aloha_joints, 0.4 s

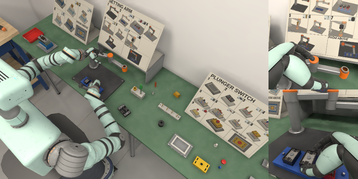R joints 41 13 -57 99 28 -65 112, 432 143 42, -1 71 -70, 100 1 0, 21, tips 13 16 104, 13 61 105, 5 37 53. L joints 48 40 -29 122 60 -108 140, 528 113 232, 39 -58 -71, -83 -56 0, 35, tips 12 -7 105, 13 -72 106, 5 -36 62. Torso joints 319. Base. Camera 66 -523 1089, 41 34 -85, 63 -77 0
[0.841, 0.694, -0.503, 2.123, 1.053, -1.887, 2.446, 0.44, 0.012, -0.007, 0.105, 0.013, -0.072, 0.106, 0.005, -0.036, 0.062, 0.720, 0.229, -0.995, 1.726, 0.489, -1.130, 1.957, 0.26, 0.013, 0.016, 0.104, 0.013, 0.061, 0.105, 0.005, 0.037, 0.053, 0.319, 0.000, 0.000, 0.000]

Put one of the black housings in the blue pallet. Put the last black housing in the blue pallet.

[0.842, 0.693, -0.503, 2.123, 1.054, -1.889, 2.447, 0.43, 0.013, -0.006, 0.105, 0.013, -0.072, 0.106, 0.005, -0.036, 0.062, 0.712, 0.227, -1.001, 1.711, 0.473, -1.108, 1.951, 0.07, 0.014, 0.030, 0.101, 0.015, 0.046, 0.102, 0.005, 0.038, 0.053, 0.319, 0.000, 0.000, 0.000]
